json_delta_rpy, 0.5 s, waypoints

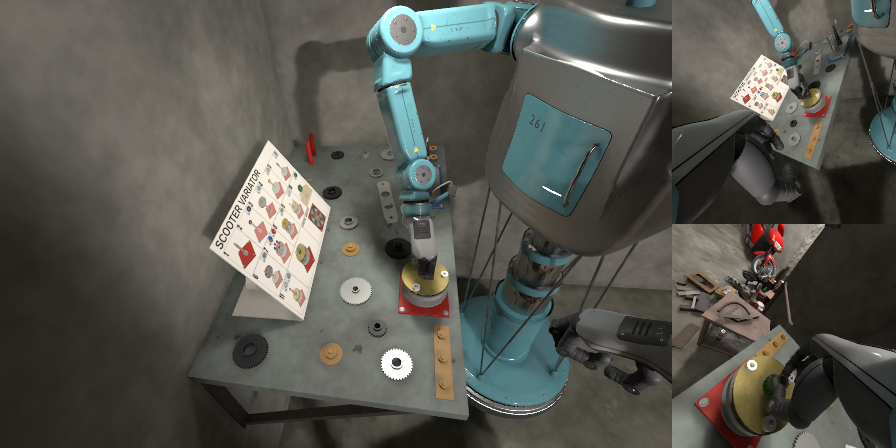R 395 7 104, 0 0 -100, 38 92 0, 6, tips 18 31 107, 18 61 109, 7 43 66. L 373 350 283, 0 0 -100, -42 91 0, 14, tips 17 -27 106, 17 -68 108, 6 -44 74. Base. Camera 692 438 757, -18 -71 -69, -93 35 -12

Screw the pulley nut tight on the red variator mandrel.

{"right": {"position": {"x": -0.6, "y": 0.1, "z": -1.0}, "rotation": {"roll": 0.3, "pitch": 0.1, "yaw": -35.3}, "grip": 0.00, "thumb": {"thumb_x": 0.0, "thumb_y": 7.5, "thumb_z": -3.9}, "index": {"index_x": 1.6, "index_y": -9.5, "index_z": -4.9}, "middle": {"middle_x": 0.0, "middle_y": 1.0, "middle_z": -3.0}}, "left": {"position": {"x": 0.0, "y": -0.1, "z": -0.1}, "thumb": {"thumb_x": -0.7, "thumb_y": 0.2, "thumb_z": 0.1}, "index": {"index_x": 0.0, "index_y": 0.2, "index_z": -0.1}, "middle": {"middle_x": 0.0, "middle_y": -0.2, "middle_z": -0.1}}, "base": {"forward": 0.1, "left": 0.1, "turn_left": 0.0}}
